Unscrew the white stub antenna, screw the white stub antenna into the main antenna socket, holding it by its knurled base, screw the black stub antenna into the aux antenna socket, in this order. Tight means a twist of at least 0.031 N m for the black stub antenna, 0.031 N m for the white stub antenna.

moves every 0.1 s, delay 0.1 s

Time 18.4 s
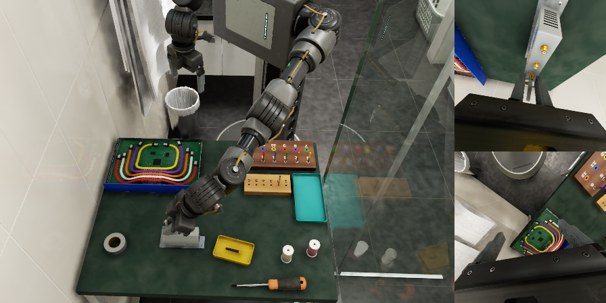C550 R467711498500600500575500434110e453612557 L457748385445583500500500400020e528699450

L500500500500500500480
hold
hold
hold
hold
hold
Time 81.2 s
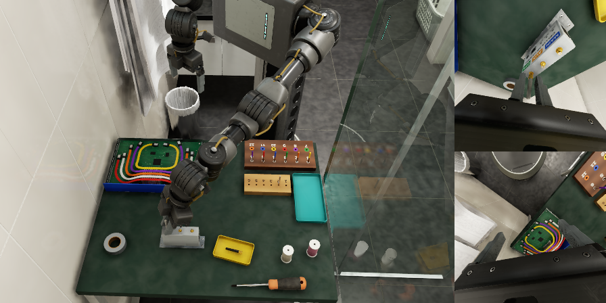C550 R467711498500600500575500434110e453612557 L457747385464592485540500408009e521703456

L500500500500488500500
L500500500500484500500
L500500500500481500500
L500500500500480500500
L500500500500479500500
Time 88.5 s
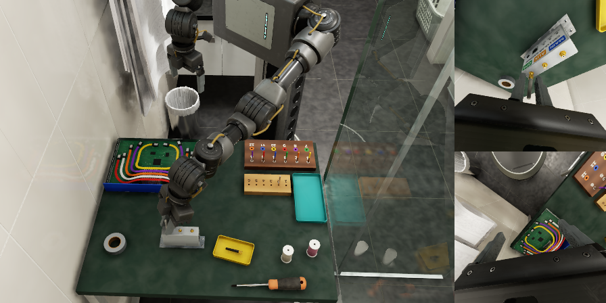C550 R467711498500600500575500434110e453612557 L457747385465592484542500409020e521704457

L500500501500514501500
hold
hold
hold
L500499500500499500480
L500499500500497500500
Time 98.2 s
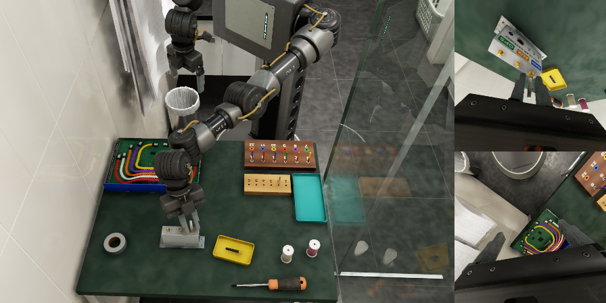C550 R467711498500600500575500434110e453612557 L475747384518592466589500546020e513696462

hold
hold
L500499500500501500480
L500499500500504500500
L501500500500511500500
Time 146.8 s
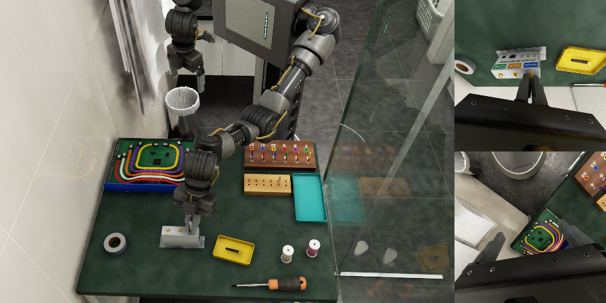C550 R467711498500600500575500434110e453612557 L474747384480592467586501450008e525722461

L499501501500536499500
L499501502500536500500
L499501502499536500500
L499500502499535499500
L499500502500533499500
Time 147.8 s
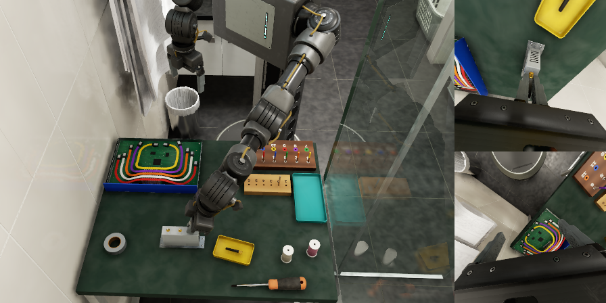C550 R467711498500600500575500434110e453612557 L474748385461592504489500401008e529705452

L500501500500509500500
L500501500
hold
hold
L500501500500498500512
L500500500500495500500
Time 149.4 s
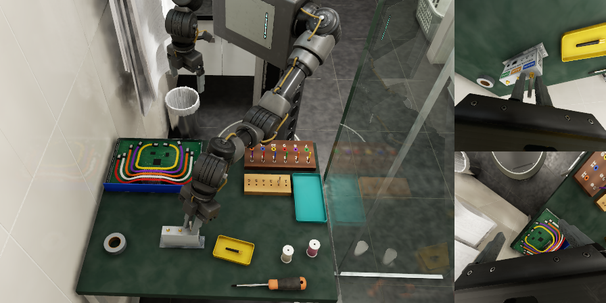C550 R467711498500600500575500434110e453612557 L474748384480592467586500449020e526723461

L503499498500456499500e488477496
L503499499500458499500
L503499500500460500500
L502499501500462500500
L501499501500466500500
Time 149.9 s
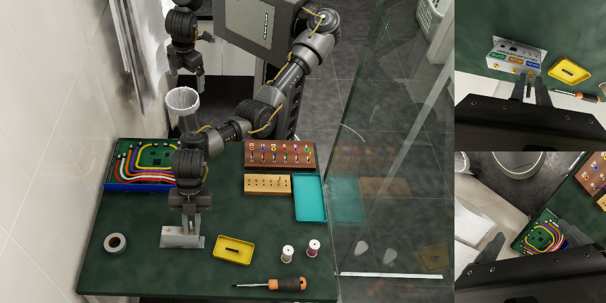C550 R467711498500600500575500434110e453612557 L475748383505592462599500514020e517707461

L499500502500472500500e481453505
L499501502500483500500
hold
hold
hold
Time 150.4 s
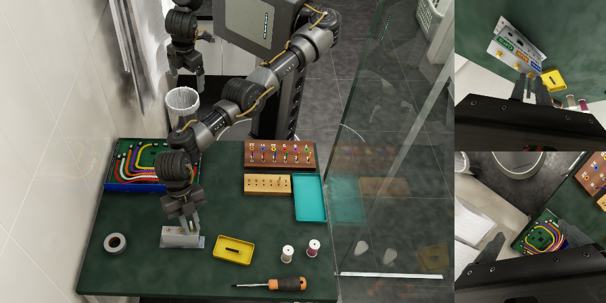C550 R467711498500600500575500434110e453612557 L475748384518592465589500546020e512694462

hold
L500499501500502500480e501506498
L500499500500504500500e504512499
L500500500500510500500e508524498
L500500500500518500500
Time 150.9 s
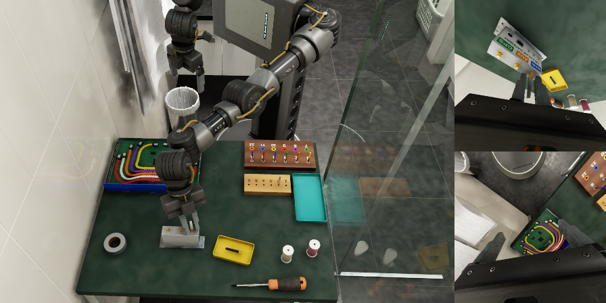C550 R467711498500600500575500434110e453612557 L475748384516592465591500542009e513699462

L500500500500524500500
L500500499500528500500
L500500499500530500500
L500500499499532500500
L499500499499534500500
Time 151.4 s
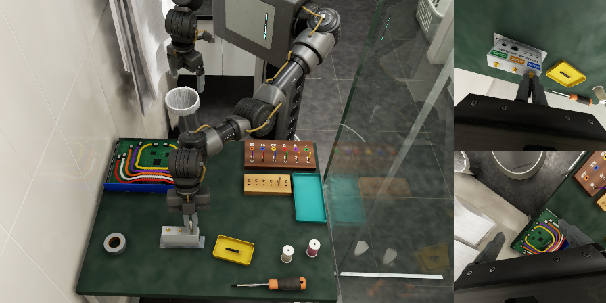C550 R467711498500600500575500434110e453612557 L475748384499592462600501497008e523717460

L499500500499535499500
L499500500499535499500
L499500500499536499500
L498500501500536500500
L498500501499536500500
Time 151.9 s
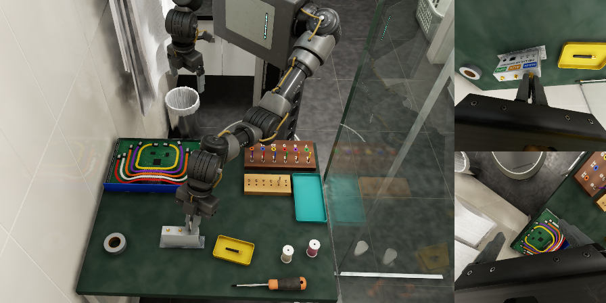C550 R467711498500600500575500434110e453612557 L474748384476592469580501439008e526723461

L498500502499536499500
L499500502499536499500
L499500502500535500500
L499500502500533500500
L500500502500531500500
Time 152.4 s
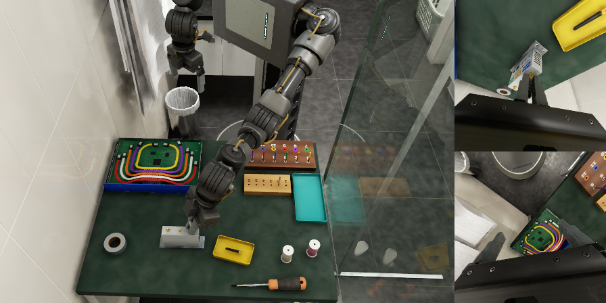C550 R467711498500600500575500434110e453612557 L474748384462592489529501404008e526716458

L501500502500529500500
L500500502500526500500
L500500501499522500500
L500500501500513500500
L500500500500505500500
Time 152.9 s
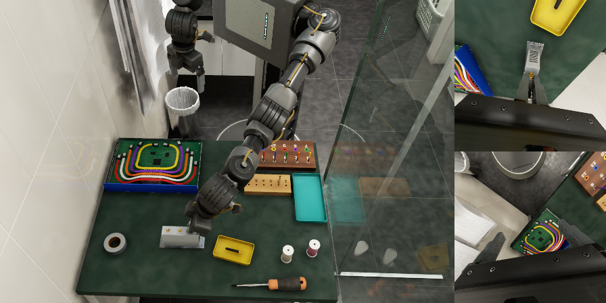C550 R467711498500600500575500434110e453612557 L473748385461592506483500401008e530702450

hold
hold
L500500500500500500512
hold
hold
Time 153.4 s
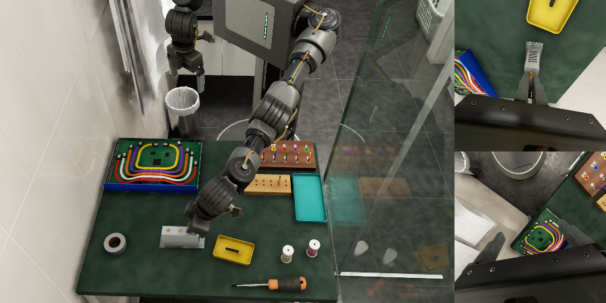C550 R467711498500600500575500434110e453612557 L473748385462592507481500402020e530701449

hold
hold
Le496502503
hold
Le492500505
Le491496505
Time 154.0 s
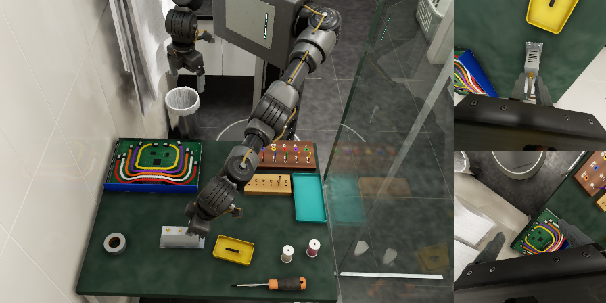C550 R467711498500600500575500434110e453612557 L474748385461592507481500402020e529701451

Le492491503
Le495487501
Le497479498
L503499500500499499500e498481498
L510498499500499497500
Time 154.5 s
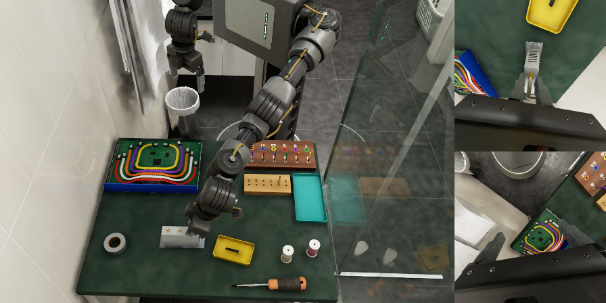C550 R467711498500600500575500434110e453612557 L474748385461592507481500402020e526694451

L517497497500496495500
L522498497500489494500
L523499499501479493500
L522501499502470493500
L521502497503463493500
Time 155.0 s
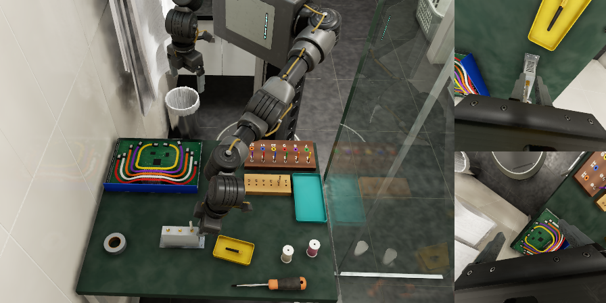C550 R467711498500600500575500434110e453612557 L483747384469595501503502400020e525701453

L521504495503457493500
L521505494503451493500
L521507494503447494500
L519507494502445496500
L518508495501444497500
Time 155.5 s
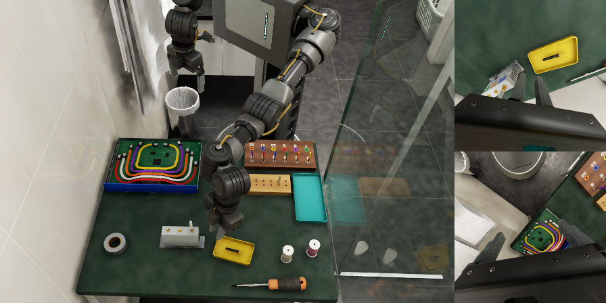C550 R467711498500600500575500434110e453612557 L494749381485598486576503435020e524700453

L517508495501443497500
L516508495500443498500
L515507495499444499500e499488499
L513507495498446500500e502500499
L512507495497448501500e504506498
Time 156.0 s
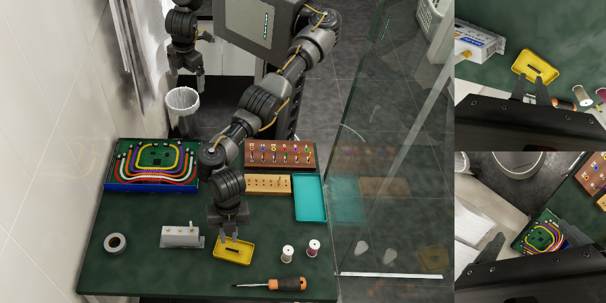C550 R467711498500600500575500434110e453612557 L502753378506598481595500530020e523694453

L511507496497451501500e506510498
L509506496497455501500e508511497
L508504497497461500500e509510496
L506504498497468500500e508508496
L504502498497477500500e506505497
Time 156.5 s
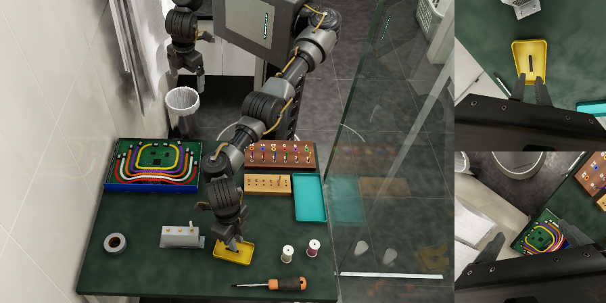C550 R467711498500600500575500434110e453612557 L507756377519597486546503589020e527698451

L502501499498486501500e502499498
L501500499499493501500
hold
L500500500500500500500
hold
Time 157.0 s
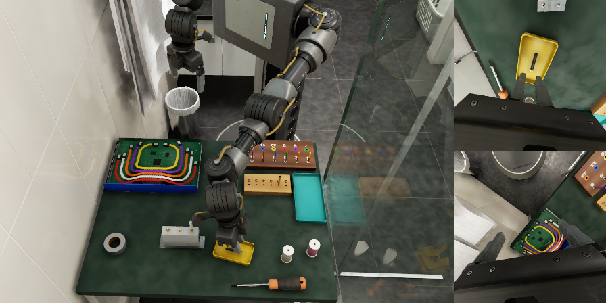C550 R467711498500600500575500434110e453612557 L508757376521597488529506596020e527698451

hold
L500506500e503508500
L501514500e505514500
L502517499e506513499
L501515499e504508499
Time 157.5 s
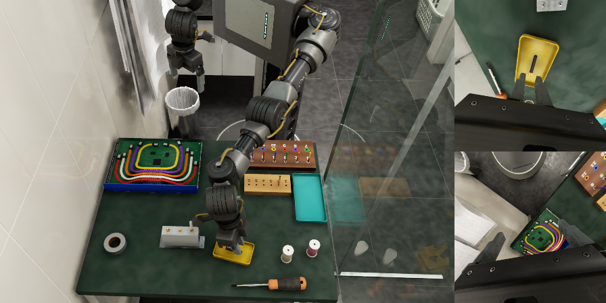C550 R467711498500600500575500434110e453612557 L509762376521597488529505596020e529702451

L500511500e502506500
L499509501e502506500
L499505500e502504500
Le502502499
hold
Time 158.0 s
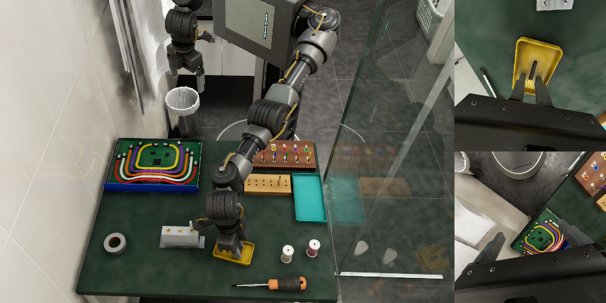C550 R467711498500600500575500434110e453612557 L508765376521597488529505596020e530704451

hold
hold
L500500500500500500480
hold
hold
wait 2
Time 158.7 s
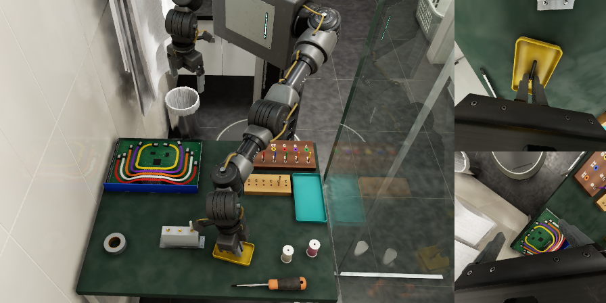C550 R467711498500600500575500434110e453612557 L509766376521597488529505596008e530704450

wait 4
Le497494500
Le494486500
L500499500e494484500
L503489500500502499500e496491501
L505478500499505498500e493489502
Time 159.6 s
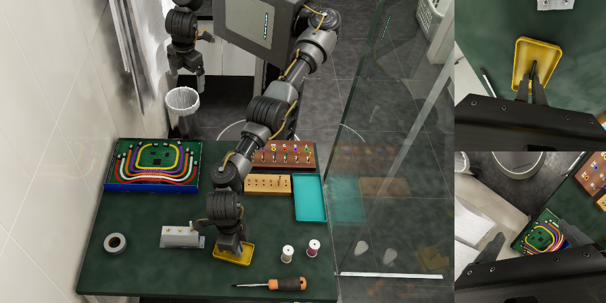C550 R467711498500600500575500434110e453612557 L509765376521597488529505596008e528699450

L504470501500514498500e490481503
L502468504501524499500e489479504
L498470507503533499500e491483503
L494474509505539499500e494489502
L490480512508545499500
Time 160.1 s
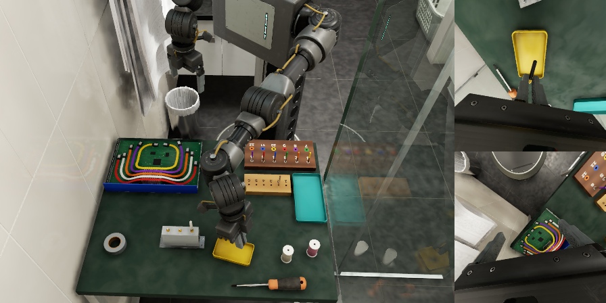C550 R467711498500600500575500434110e453612557 L509751377516597482563504578008e524691452

L487485514510550499500e498496500
L484487516511554498500e497496502
L483489517511556497500
L481490518511556495500
L481491518511555492500e491495505
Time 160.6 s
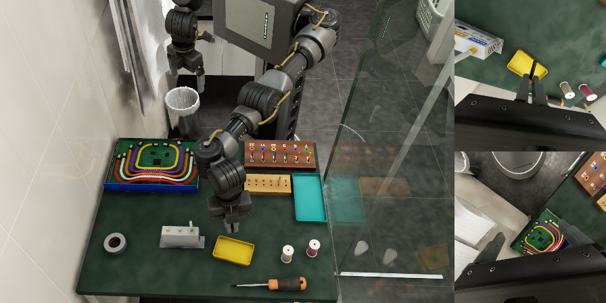C550 R467711498500600500575500434110e453612557 L502743384506599490600493496008e521688453

L480493518510555489500e488498509
L480494516509555487500e487501511
L480494514507554484500e486507512
L480495513505553481500e483508516
L480497510503551477500e480507519
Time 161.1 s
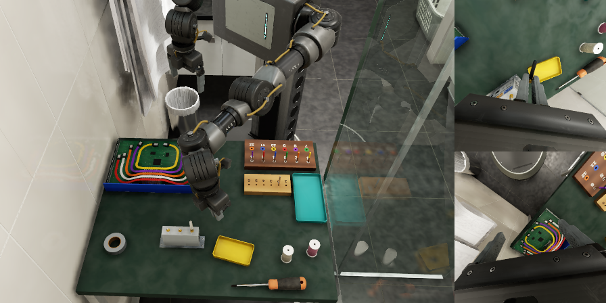C550 R467711498500600500575500434110e453612557 L491740392523597493548482414008e514689459

L479497507501549475500e480508522
L479497503498546473500e486520519
L478497500495544472500e489527517
L478499497492540471500e492529516
L477500494489536471500e495528514
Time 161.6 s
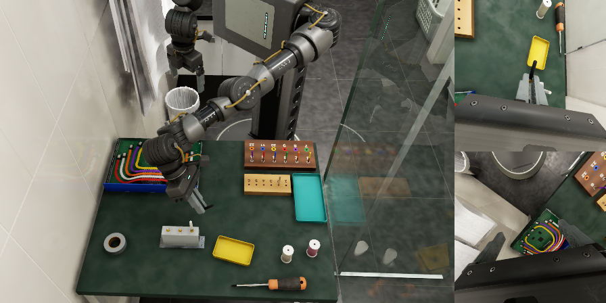C550 R467711498500600500575500434110e453612557 L480738394548578460459480411008e507699469

L478501490487533473500e501529510
L480503488486530476500
L482504486485526479500
L485506486485523482500
L488508487486519486500
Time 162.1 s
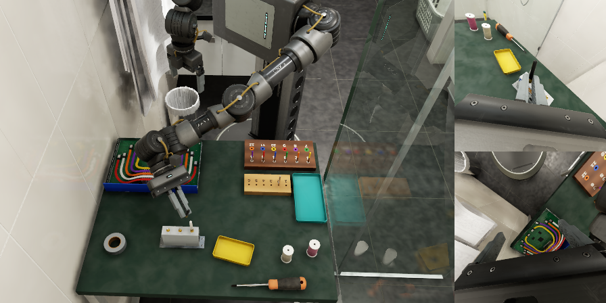C550 R467711498500600500575500434110e453612557 L470739389544542420414494450008e510713471

L490509489488515489500
L494509492491510493500
L497507496494506497500
L499505499497503499500
L500502500
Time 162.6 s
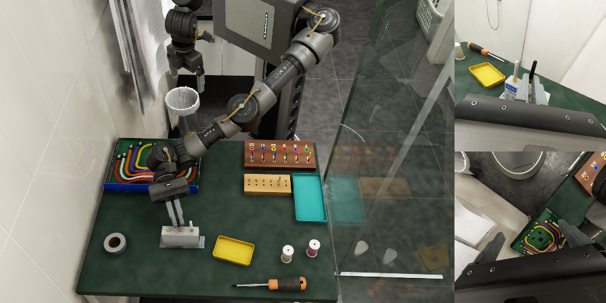C550 R467711498500600500575500434110e453612557 L466744385531522407405500469008e513719470

hold
hold
L501502500499500500500
L501504499498500500500
L501505499
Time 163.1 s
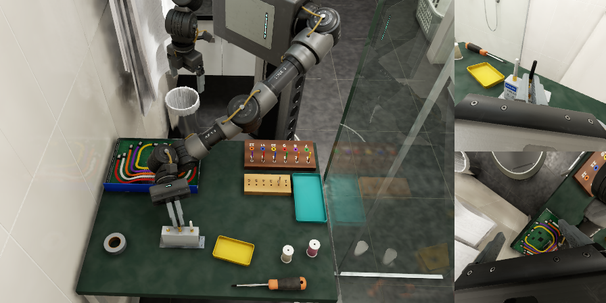C550 R467711498500600500575500434110e453612557 L466745385530520407405500469008e513720471

L500503500
L500503501
L500503500
L500503500
hold
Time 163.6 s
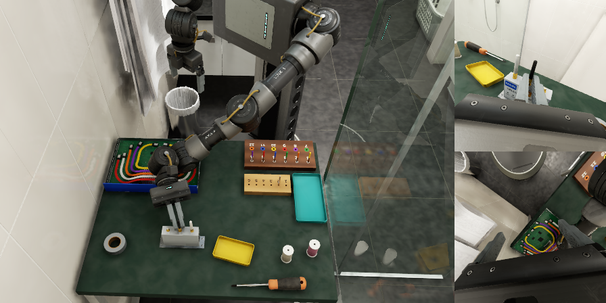C550 R467711498500600500575500434110e453612557 L466746385530520407405500469008e513720472

hold
L500501500500500500514
hold
hold
hold
L500500501
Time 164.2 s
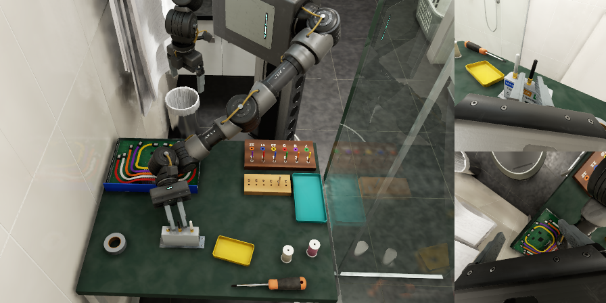C550 R467711498500600500575500434110e453612557 L466747385530519407405500469022e513721472

L499499505503500501500
L498498510506499503500
L500496513510494508500
L503496515514488513500
L506497515518482519500
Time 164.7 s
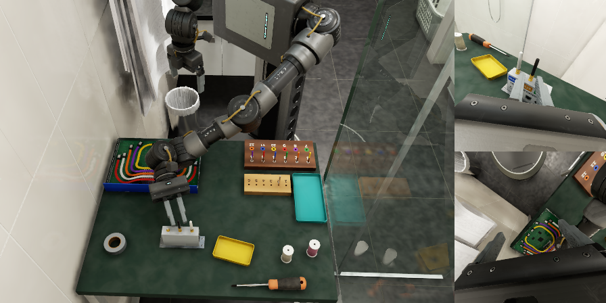C550 R467711498500600500575500434110e453612557 L467746389534535413408494461022e512718471

L506499516520477525500
L506500516520473530500
L505500516520470534500
L504501514518466536500
L501501512516462537500
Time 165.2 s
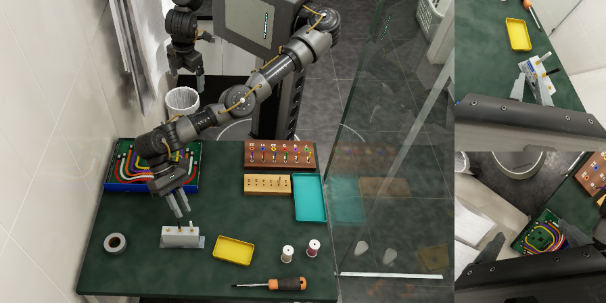C550 R467711498500600500575500434110e453612557 L469746397535580451448473419022e507705470

L497500509513458537500
L495499504509456535500
L493499501505454532500
L493499497501452530500
L493499494497450527500
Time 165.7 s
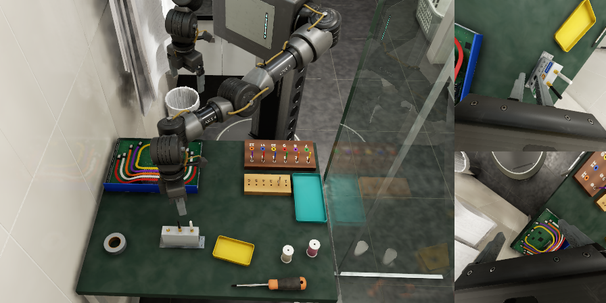C550 R467711498500600500575500434110e453612557 L466745399504598479539479410022e509698466

L494499492494449524500
L494499490491448520500
L496500488489448516500
L498499487487450512500
L500499487486452509500
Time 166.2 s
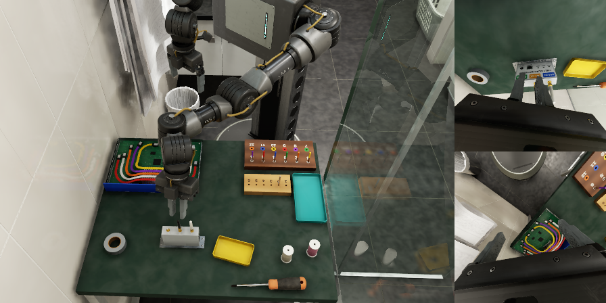C550 R467711498500600500575500434110e453612557 L464745393498592461598494481022e506700470

L501499487488460505500e491475505
L502499487489468503500e495480502
L504501487493479501500e501492497
L505503488497489500500e505500494
L505503489499496500500e506503493
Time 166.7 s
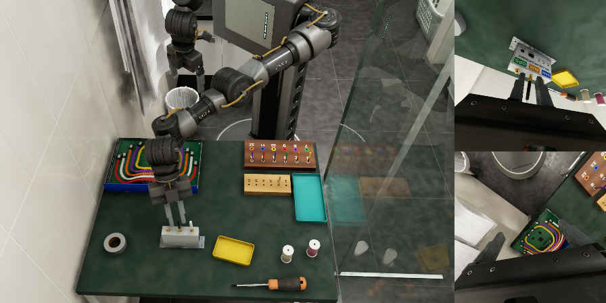C550 R467711498500600500575500434110e453612557 L465746387516585450595500531022e504692470

L504503492500499500500e506506493
L502502494e506507494
L501501495e505505495
Le504505497
hold
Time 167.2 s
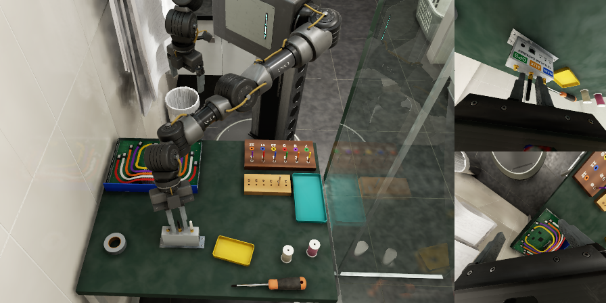C550 R467711498500600500575500434110e453612557 L467747384517585451595500533022e507695468

hold
hold
L500500500500500500478
hold
hold
hold
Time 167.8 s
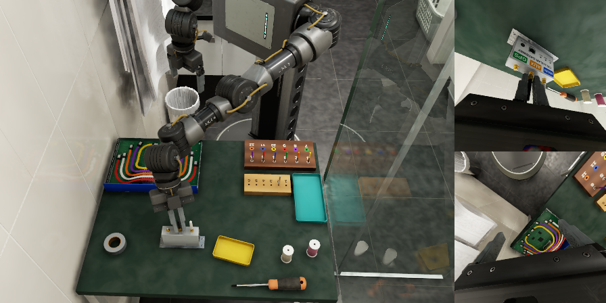C550 R467711498500600500575500434110e453612557 L467747384517585451595500532008e507695468

L500499500500502500500
L500499500500507500500e506519498
L500500500500511500500e512532496
L500500500500514500500
L500500500500515500500
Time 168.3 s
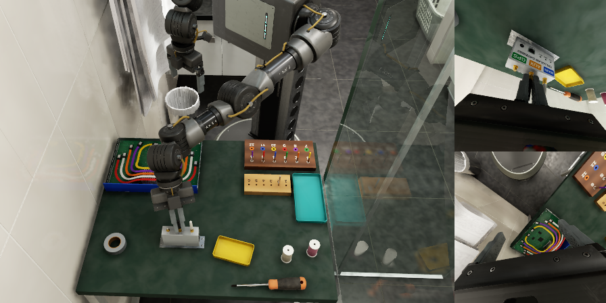C550 R467712498500600500575500434110e453612557 L466747384511586449598500522008e511705466

L500500500499516500500
L500500500499517500500
L500500500500518500500
L500500500500518500500
L500500500500518499500
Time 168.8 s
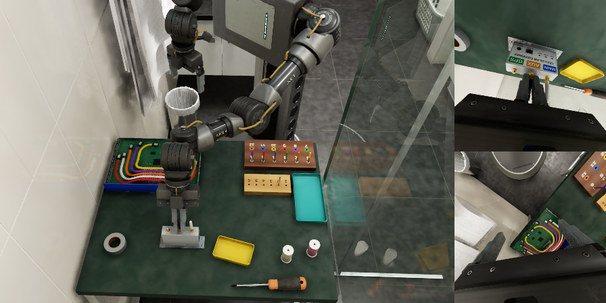C550 R467711498500600500575500434110e453612557 L466747384493585448599501488008e519718465

L500500500500517499500
L500500500500517500500
L500500500499517500500
L500500500499516499500
L500500500500515499500
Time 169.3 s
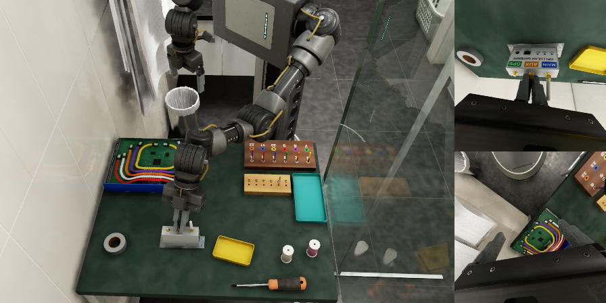C550 R467711498500600500575500434110e453612557 L466747384479585452592501461008e523725465

L500500500500513500500
L500500500499510500500
hold
L500500500500502499500
hold
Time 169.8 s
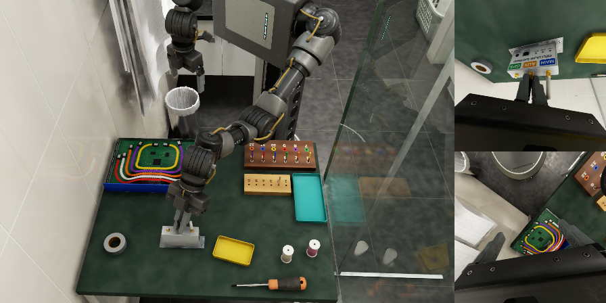C550 R467711498500600500575500434110e453612557 L466747384472585456584500446008e523727466

L500500500500500500500
L500500500500500500510
L500500500500500500507
hold
hold
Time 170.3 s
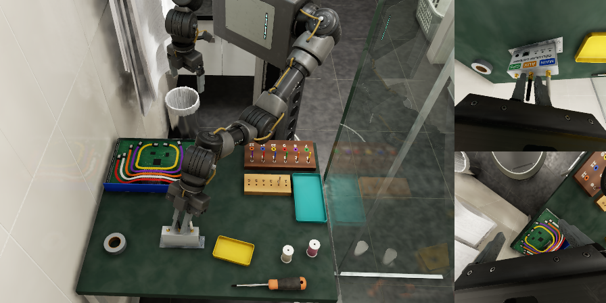C550 R467711498500600500575500434110e453612557 L466747384472585456584500446018e523727466

L500500500500499500500
L501499500500494500500
L501498500500487500500
L501498500500482500500
L501499500500479500500
